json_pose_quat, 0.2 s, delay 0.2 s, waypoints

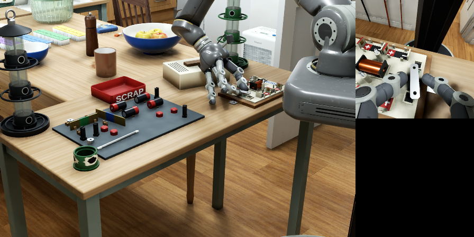R 370 -234 800, -75 18 -64, 21 98 4, 25, tips 0 -25 176, 30 124 157, 0 23 178, -30 124 157. Base. Camera -20 1280 1403, 34 -84 -42, -93 -37 1
{"arm": {"position": [0.370, -0.234, 0.800], "rotation": [0.421, -0.085, -0.901, -0.062], "gripper": 0.025, "thumb": [0.000, -0.025, 0.176], "index": [0.030, 0.124, 0.157], "middle": [0.000, 0.023, 0.178], "ring": [-0.030, 0.124, 0.157]}, "base": [0.000, 0.000, 0.000]}

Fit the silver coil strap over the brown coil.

{"arm": {"position": [0.370, -0.234, 0.797], "rotation": [0.416, -0.084, -0.903, -0.062], "gripper": 0.017, "thumb": [0.000, -0.021, 0.177], "index": [0.030, 0.125, 0.156], "middle": [0.000, 0.018, 0.178], "ring": [-0.030, 0.125, 0.157]}, "base": [0.000, 0.000, 0.001]}
